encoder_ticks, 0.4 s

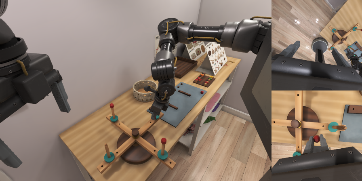R joints 89 25 -115 121 -72 -28 15, 456 -197 993, 25 -5 -97, -17 -98 1, 21. L joints 134 15 -131 74 -78 48 139, 588 236 1352, 0 0 -100, 0 -100 0, 110. Torso joints 894. Camera 367 357 1552, 25 -78 -58, -96 -28 -5
3062,2334,738,3423,1227,1733,2215,21,3571,2214,561,2891,1162,2588,3630,110,894

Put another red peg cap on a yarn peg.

3091,2214,791,3256,1251,1836,2028,0,3572,2213,559,2889,1160,2591,3627,110,893
